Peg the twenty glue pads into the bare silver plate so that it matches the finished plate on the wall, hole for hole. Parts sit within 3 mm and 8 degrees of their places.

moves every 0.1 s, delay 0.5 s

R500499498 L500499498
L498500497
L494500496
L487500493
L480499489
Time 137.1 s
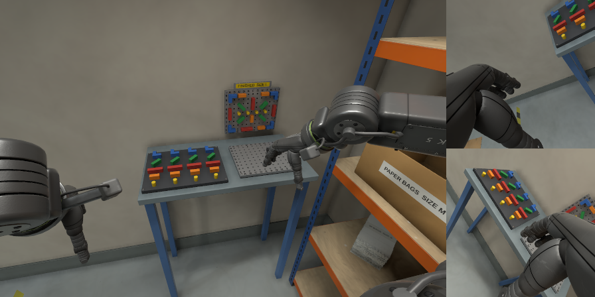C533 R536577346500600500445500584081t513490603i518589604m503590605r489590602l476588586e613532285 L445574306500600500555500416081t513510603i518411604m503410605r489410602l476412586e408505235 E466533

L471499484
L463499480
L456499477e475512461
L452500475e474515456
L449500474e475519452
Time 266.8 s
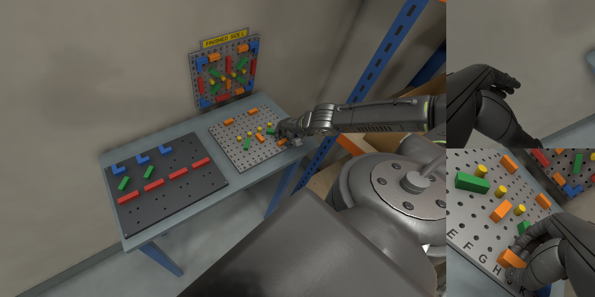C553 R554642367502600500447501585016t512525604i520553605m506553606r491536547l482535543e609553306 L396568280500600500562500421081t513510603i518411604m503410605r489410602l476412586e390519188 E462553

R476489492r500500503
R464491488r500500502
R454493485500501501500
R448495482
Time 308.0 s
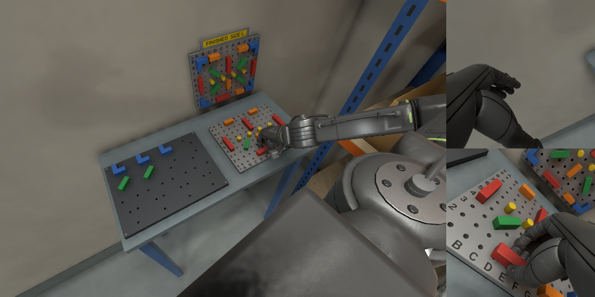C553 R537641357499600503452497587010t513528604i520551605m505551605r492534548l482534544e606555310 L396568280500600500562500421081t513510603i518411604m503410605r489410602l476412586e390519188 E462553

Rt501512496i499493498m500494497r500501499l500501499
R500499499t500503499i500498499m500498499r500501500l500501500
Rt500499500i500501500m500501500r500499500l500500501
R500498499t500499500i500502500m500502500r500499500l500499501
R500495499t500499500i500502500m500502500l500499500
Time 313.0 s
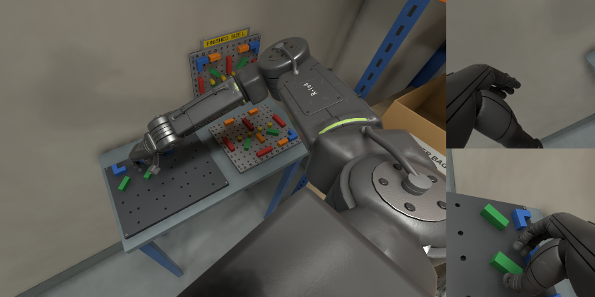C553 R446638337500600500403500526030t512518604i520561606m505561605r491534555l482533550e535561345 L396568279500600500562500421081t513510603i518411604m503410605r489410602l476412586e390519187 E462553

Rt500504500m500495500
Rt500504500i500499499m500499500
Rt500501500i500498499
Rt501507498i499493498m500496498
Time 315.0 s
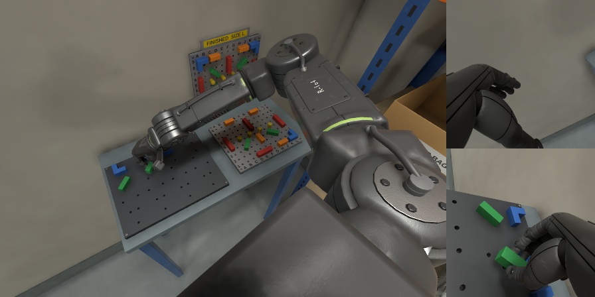C553 R450634339500600501403500526010t513527604i520550606m505550605r492534549l482534544e540558346 L396568279500600500562500421081t513510603i518411604m503410605r489410602l476412586e390519187 E462553

R555500532r500501499l500500499e546496486
R555500532e543499485
R555499533e541504482
R556499533
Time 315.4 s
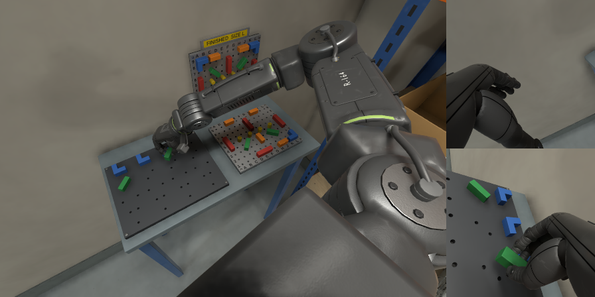C553 R465630348500600501403500526010t513527604i520550606m505550605r492535548l482535543e555553345 L396568279500600500562500421081t513510603i518411604m503410605r489410602l476412586e390519187 E462553

R556499532
R556499532
R555500532
R555499533
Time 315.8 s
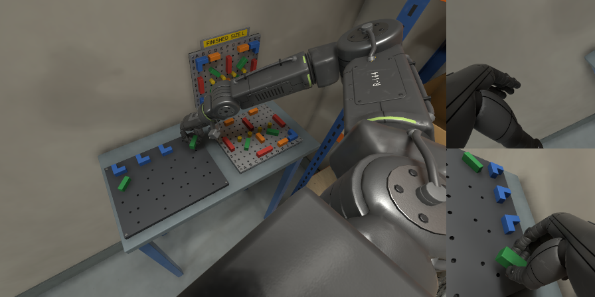C553 R482630359500600500403500526010t513527604i520550606m505550605r492535547l481535543e570551341 L396568279500600500562500421081t513510603i518411604m503410605r489410602l476412586e390519187 E462553

R555500532
R555499532
R554501532
R552504531
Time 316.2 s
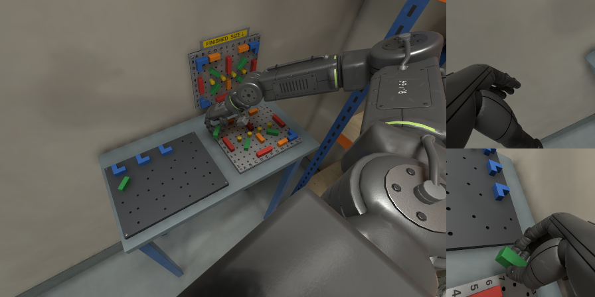C553 R500630369500600500403500526010t513527604i520550606m505550605r492535547l481535542e582553334 L396568279500600500562500421081t513510603i518411604m503410605r489410602l476412586e390519187 E462553

R546509527
R539513522
R529515516
R520516511
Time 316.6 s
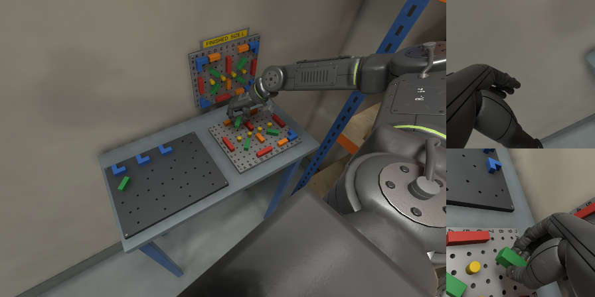C553 R518630380500600500403500526010t513527604i520550606m505550605r492535547l481535542e589554330 L396568279500600500562500421081t513510603i518411604m503410605r489410602l476412586e390519187 E462553

R512515507
R507514503t501517494r500501500
hold
R502504499
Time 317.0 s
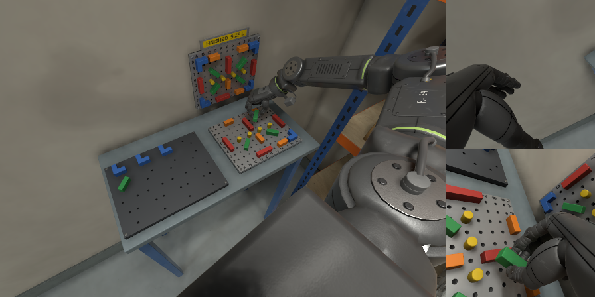C553 R533633390500600500403500526010t513527604i520550606m505550605r492535547l481535542e589556329 L396568279500600500562500421081t513510603i518411604m503410605r489410602l476412586e390519187 E462553

hold
hold
hold
hold
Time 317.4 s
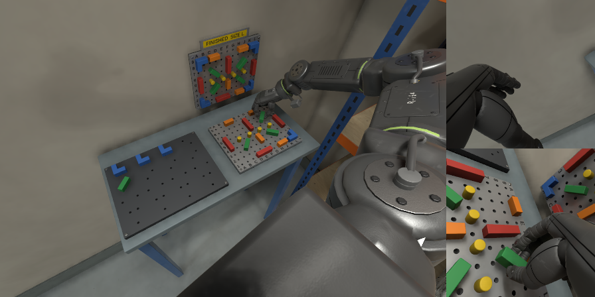C553 R539638393500600500403500526010t512527604i520550606m505550605r492536547l481535542e587558330 L396568279500600500562500421081t513510603i518411604m503410605r489410602l476412586e390519187 E462553

R499499499
R498499498
hold
R499498498
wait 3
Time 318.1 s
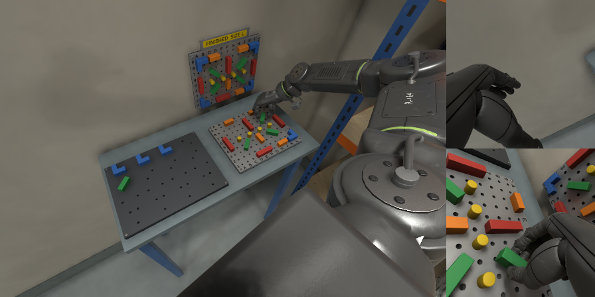C553 R539639393500600500403500526010t512528604i520550605m505550605r492536547l481535542e587558330 L396568279500600500562500421081t513510603i518411604m503410605r489410602l476412586e390519187 E462553

hold
R500501499499502500500
R500503499499504501500
R500505499
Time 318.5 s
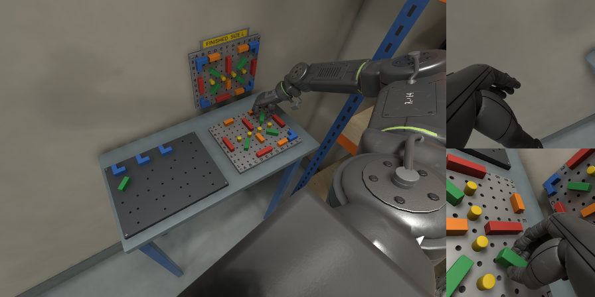C553 R539639393500600500403500526010t512528604i520550605m505550605r492536547l481535542e587558330 L396568279500600500562500421081t513510603i518411604m503410605r489410602l476412586e390519187 E462553

R500506499500503500500
R500506499
R500506499
R500506498
R500504498
hold
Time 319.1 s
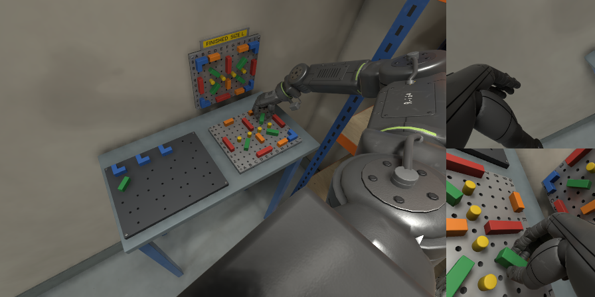C553 R539640393499600499404500528010t512528604i520550605m505550605r492536547l481535542e587558331 L396568279500600500562500421081t513510603i518411604m503410605r489410602l476412586e390519187 E462553

hold
Rt503516494
R500499499t501508498i499496499m500497499
Rt500499500i500501500m500500501
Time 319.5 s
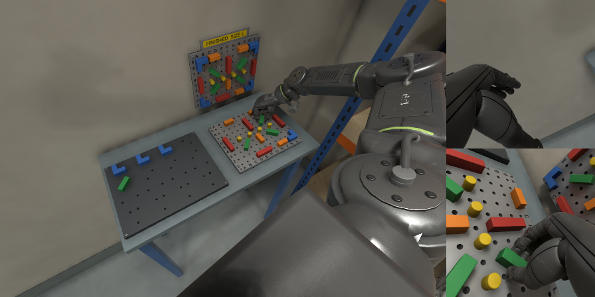C553 R539643393500600499405500530010t512528604i520550605m505550605r492536547l481535542e586559331 L396568279500600500562500421081t513510603i518411604m503410605r489410602l476412586e390519187 E462553

Rm500501500
R500498499t500499500i500502500m500502500
R500495499t500498500i500502500m500502499
R500491499t500497500i500503500m500504500
R500486499t501492500i500509500m500508500r500500501l500500501
R500483498t501494500r500498505l501498504
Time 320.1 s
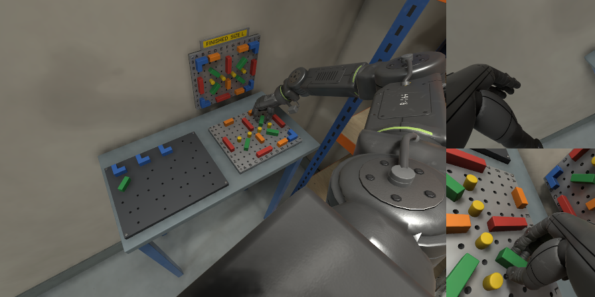C553 R539643393500600499405500530013t511526604i520551606m505551606r492536547l481535542e586559331 L396568279500600500562500421081t513510603i518411604m503410605r489410602l476412586e390519187 E462553

R497483497r500499504l500499503
R494484495r500498506l501499505
R487486491500499500500
R478487486r500499504l501499503e503492500
R466490479r500500502l500499502
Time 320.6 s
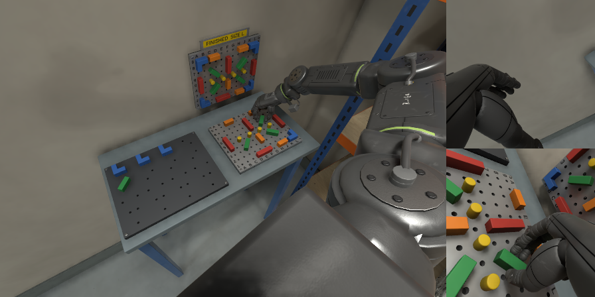C553 R539641393500600499405500530020t511522604i520555606m505556605r492536547l481535542e587559330 L396568279500600500562500421081t513510603i518411604m503410605r489410602l476412586e390519187 E462553

R456492472l500500501
R448494467r500500501l500500501
R443496464
R440497462500499501500
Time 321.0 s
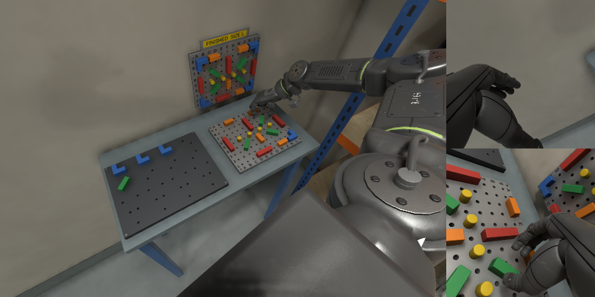C553 R537636392500600499404500530030t512518604i520561606m505561605r492534553l482533548e589557329 L396568279500600500562500421081t513510603i518411604m503410605r489410602l476412586e390519187 E462553

R439499461
R439499461e473493519
R439499462e467494520
R439498462e463494521
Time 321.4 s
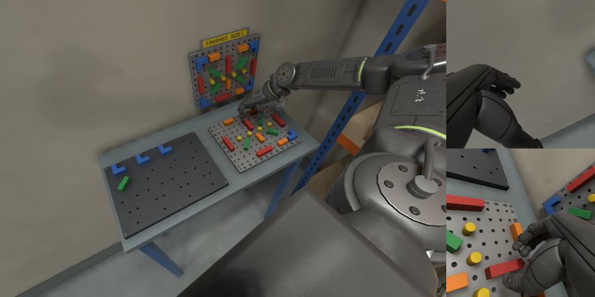C553 R525633385500600499404501529030t512518604i520561606m505561605r492534555l482533549e589555329 L396568279500600500562500421081t513510603i518411604m503410605r489410602l476412586e390519187 E462553

R439498462e459499520
R439499461500499500500e457501519
R439499461
R440499461
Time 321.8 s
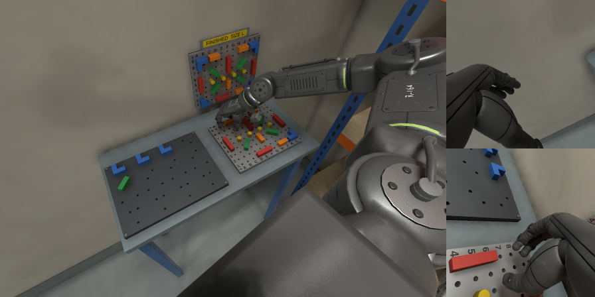C553 R505633373500600500404500528030t512518604i520561606m505561605r492534556l482533550e583554333 L396568279500600500562500421081t513510603i518411604m503410605r489410602l476412586e390519187 E462553

R440499462500500501500
R440499462
R440499462e444511508
R440499462e440512504
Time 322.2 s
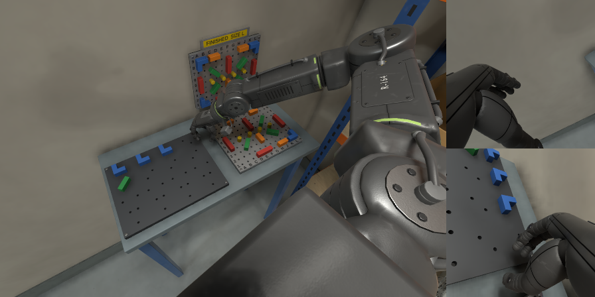C553 R486633361500600500404500528030t512518604i520561606m505561605r492534556l482533550e571552340 L396568279500600500562500421081t513510603i518411604m503410605r489410602l476412586e390519187 E462553

R440499462e440510501
R442500464500499501500
R446502466
R454503470
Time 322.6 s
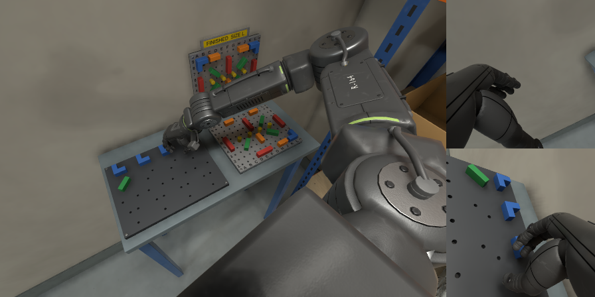C553 R466633349501600500404501527030t512518604i520561606m505561605r492534556l482533550e556556345 L396568279500600500562500421081t513510603i518411604m503410605r489410602l476412586e390519187 E462553

R462505475
R473507482
R481508487
R490508492501499500500
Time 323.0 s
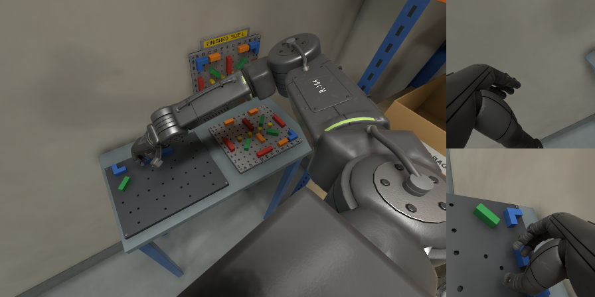C553 R446633337500600499404501527030t512518604i520561606m505561605r492534556l482533550e537559346 L396568279500600500562500421081t513510603i518411604m503410605r489410602l476412586e390519187 E462553

R495507495
R498504498
hold
hold
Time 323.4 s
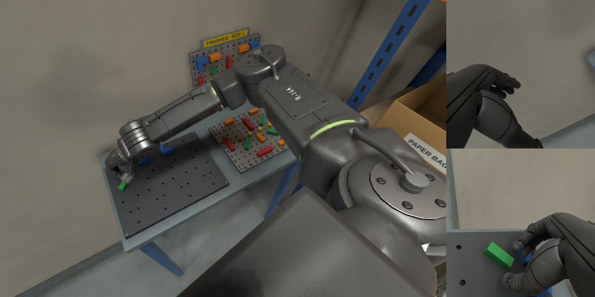C553 R433635329500600499404500526030t512518604i520561606m505561605r492534556l482533550e523563343 L396568279500600500562500421081t513510603i518411604m503410605r489410602l476412586e391519187 E462553

hold
hold
hold
R502500500
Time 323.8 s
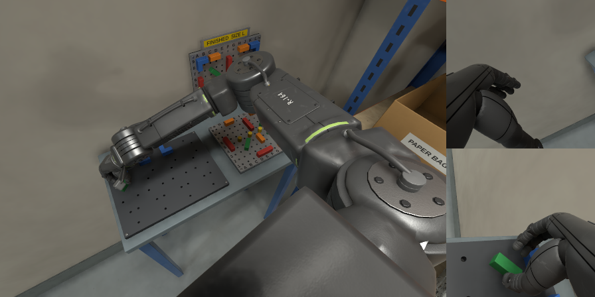C553 R429637327500600500403500525030t512518604i520561606m505561605r492534556l482533550e520565342 L396568279500600500562500421081t513510603i518411604m503410605r489410602l476412586e391519187 E462553

R503500501
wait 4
R501506500t500505500i500494500m500495500
R501511500e497505498
R502514500i500494500m500495500e496508497
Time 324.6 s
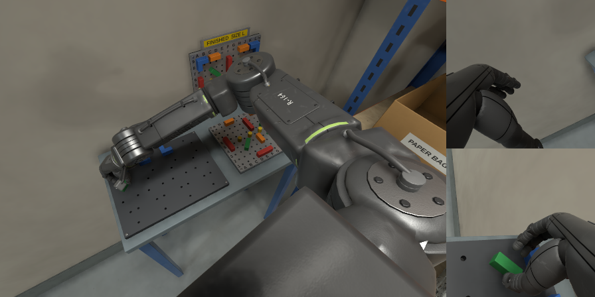C553 R430637327500600500403500525030t512518604i520561606m505561605r492534556l482533550e520566342 L396568279500600500562500421081t513510603i518411604m503410605r489410602l476412586e391519187 E462553

R502512500t500504500i500493500m500495500e498505498
R502508499t500504500i500494500m500495500
R501504499500501501500i500493499m500495500
Rt500504500i500498499m500495500
Rt500504500m501500500
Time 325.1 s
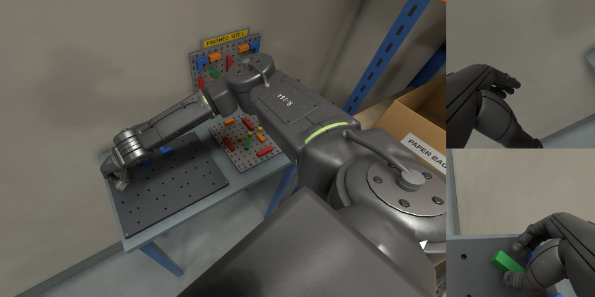C553 R430639327500600500403500525023t512521604i520557606m505557605r492534556l482533550e520567342 L396568279500600500562500421081t513510603i518411604m503410605r489410602l476412586e390519187 E462553

R502500499500500500500t501506499i499495499m500498499r500500499
Rt502512496i499491498m500495497r500500498l500500498
Rt502517493i498488496m499491495l501500498
Rt502516494m499491496r500500497
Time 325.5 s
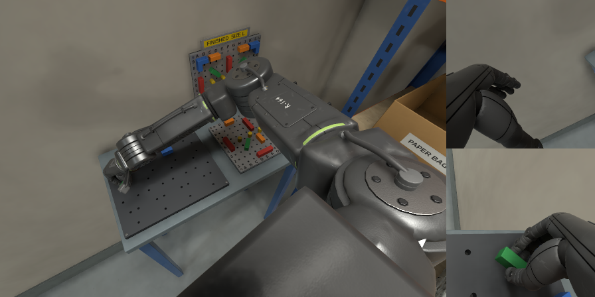C553 R430642327500600500403500526014t512525604i520551606m505552605r492534556l482533550e519568341 L396568279500600500562500421081t513510603i518411604m503410605r489410602l476412586e391519187 E462553

R502498499t502516494i497487495m499490496l501501498
R502495499i498488496m500491497r500500498
R502491500t502517494r500500498l500500498
R502486500r500500498l500500498
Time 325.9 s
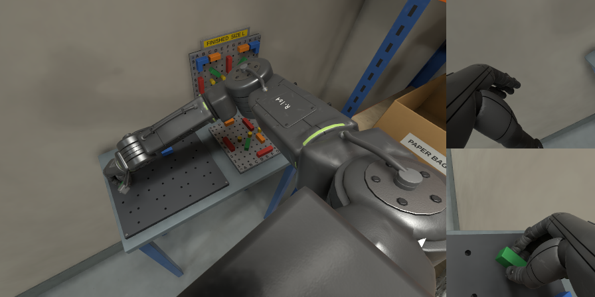C553 R430642327500600500403500526011t513527605i520551606m505551605r492534555l482533550e519568341 L396568279500600500562500421081t513510603i518411604m503410605r489410602l476412586e390519187 E461553

R504482501500503500500
R508479503500507500500r500500498l500500498
R515478508500514500500
R523478513500520500500
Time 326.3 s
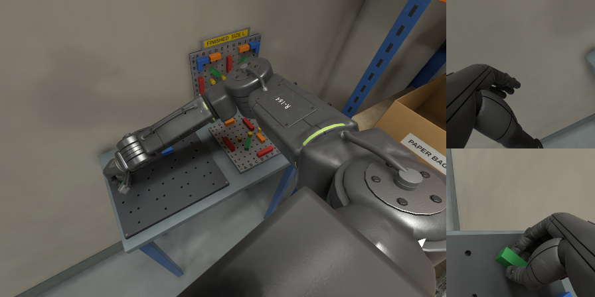C553 R430642327500600500403500526010t512527604i520550606m505550605r492534552l483533547e520568341 L397568279500600500562500421081t513510603i518411604m503410605r489410602l476412586e391519187 E462553

R534481521500524500500r500501498l500501499e529492508
R544484526500525500500e536492508
R552490531500525500500e542493507
R556495533500525500500
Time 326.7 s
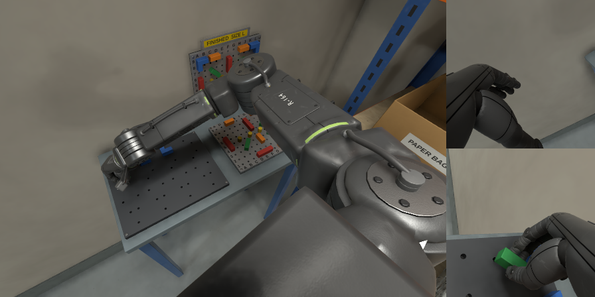C553 R430637328500600500404500529010t512527604i521549606m506550605r492534550l482533545e521566342 L396568279500600500562500421081t513510603i518411604m503410605r489410602l476412586e391519187 E462553

R558498534500526500500t503518494r499501499l500501499
R559499534500526499500
R559500534500526499500e545496498
R559500534500526499500
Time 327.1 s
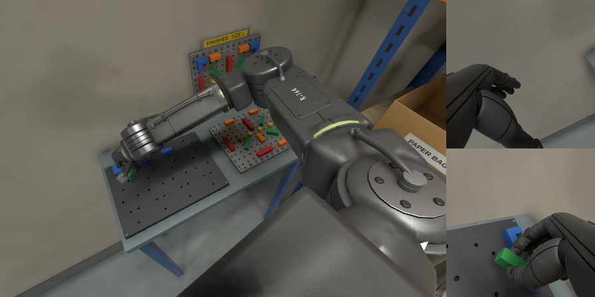C553 R440631333500600500414500550010t512527604i521549606m506550605r492534548l482534543e529564344 L396568279500600500562500421081t513510603i518411604m503410605r489410602l476412586e391519187 E462553

R558500535500526499500
R558500534500526499500
R558500534500525499500
R558500534500525500500e537493490
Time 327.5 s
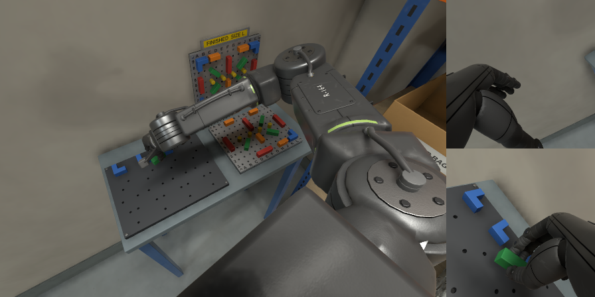C553 R457630344499600500431499573010t512527604i521549606m506550605r492535547l482535543e545563345 L396568279500600500562500421081t513510603i518411604m503410605r489410602l476412586e390519187 E461553

R558500534500525500500
R558500534500526500500
R556501533500526499500
R554504531500526499500
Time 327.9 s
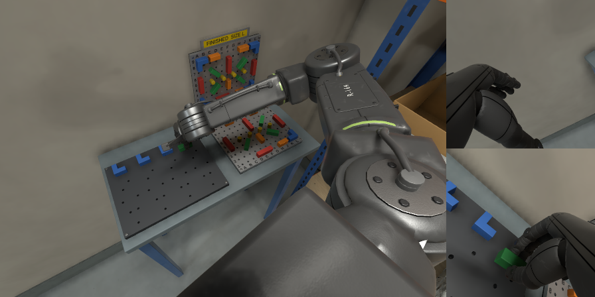C553 R476630355500600500455500589010t512527604i521549606m506550605r491535547l482535542e559562343 L396568279500600500562500421081t513510603i518411604m503410605r489410602l476412586e390519187 E462553

R547509527501526499500
R540513522501525499500t504519493i497490496r500501500
R529516517501521500500
R521517512500516500500
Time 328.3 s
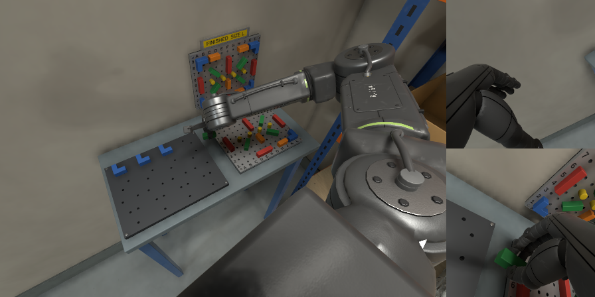C553 R494630367499600499482500598010t512527604i521549606m506550605r491535547l482535542e571560340 L396568279500600500562500421081t513510603i518411604m503410605r489410602l476412586e390519187 E462553

R512516507500510500500
R507513503
R503509500
hold
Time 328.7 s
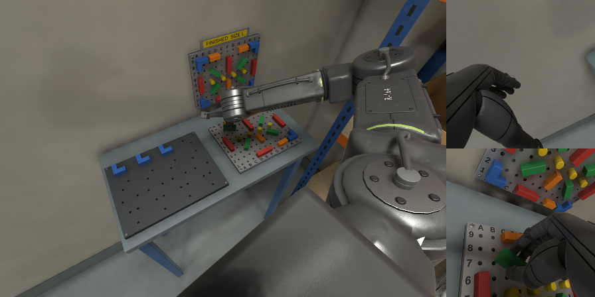C553 R510633376500600500511500599010t512527604i521549606m506550605r491535547l482535542e577560337 L396568279500600500562500421081t513510603i518411604m503410605r489410602l476412586e390519187 E462553

R501501499
hold
hold
R500500499501501499500
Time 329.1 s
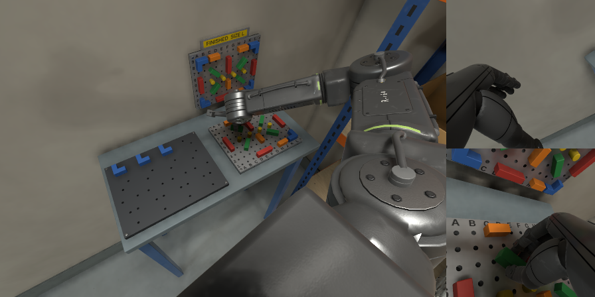C553 R516638379500600499525501597010t513527604i520549606m506550605r491536547l482535542e576562337 L396568279500600500562500421081t513510603i518411604m503410605r489410602l476412586e390519187 E462553

R499500499502502499500
R499502499
R500504499e494500503
R500506499
R500506499
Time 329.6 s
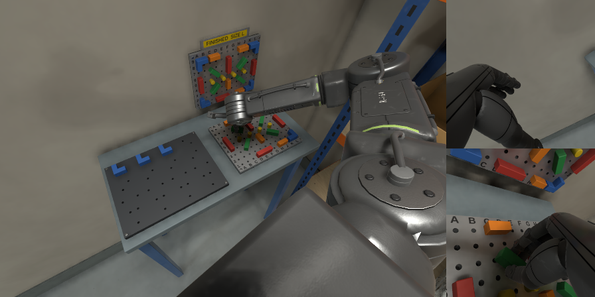C553 R516639379500600500525500597010t513527604i520549606m506550605r491536547l482535542e576562337 L396568279500600500562500421081t513510603i518411604m503410605r489410602l476412586e390519187 E462553

R500506499
R501506499
hold
Rt502518493
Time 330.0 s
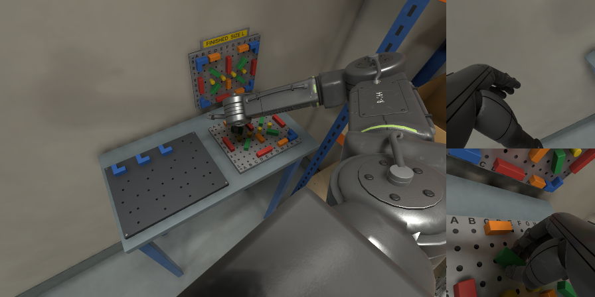C553 R516640380501600501527499596010t513527604i520549606m506550605r491536547l482535542e575563337 L396568279500600500562500421081t513510603i518411604m503410605r489410602l476412586e390519187 E462553

hold
hold
R500499499t501513496i499493498m499494498
Rt500504499i500498499m500498499
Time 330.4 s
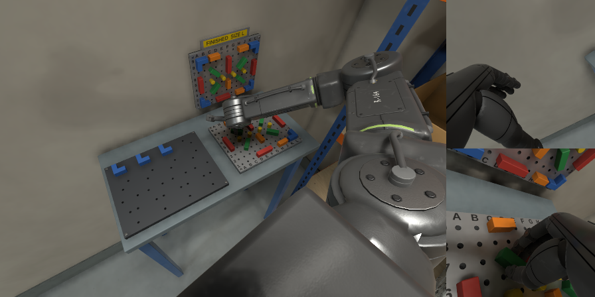C553 R516642380501600501527499596010t513527604i520549606m506550605r491536547l482535542e574563338 L396568279500600500562500421081t513510603i518411604m503410605r489410602l476412586e390519187 E462553

Rt500499500i500501500m500501500
R501498499t500499500i500501500m500501500
R501495499t500498500i499502500m500502500
R501491499t500498500i500502500m500502500
R500486499t500494500i500508500m500506500r500500501l500500501
R499483499t500492500i500509500m500508500r500499504l500499503
R497484498500497500500t500495500m500507500r500497504l501498505
R494486497500493500500r500498505l500499503
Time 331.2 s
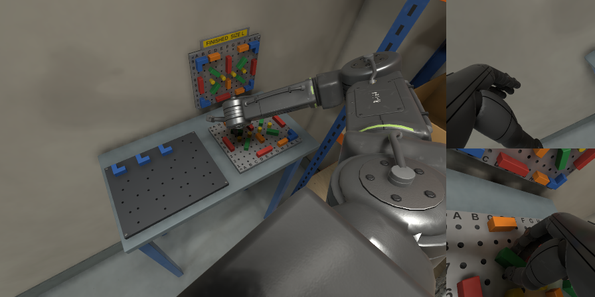C553 R516642379501600501527499596013t513526604i520551606m506551605r491536547l482535542e574563338 L396568279500600500562500421081t513510603i518411604m503410605r489410602l476412586e390519187 E462553

R486488495500485500500i500501499r500500503l501498503
R479489493500479500500r500500503l500499502
R473491491500472500500r500500503l501499502
R470493490500469500500r500500502
